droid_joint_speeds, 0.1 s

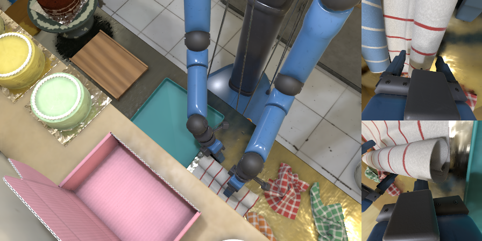R joints -31 17 67 29 -62 33, 496 141 840, 11 56 -82, -17 -80 -58, 0. L joints 4 12 83 3 -80 -104, 567 238 857, 25 -4 -97, -95 16 -26, 80. Torso joints 766. Base. Camera 769 198 2078, -25 -22 -94, -53 85 -5

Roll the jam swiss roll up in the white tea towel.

[0.00, 0.00, 0.00, 0.00, 0.00, 0.00, 1.00, 0.00, 0.03, -0.12, 0.00, 0.09, 0.00, 0.15, 0.000, 0.000, 0.000, 0.00]
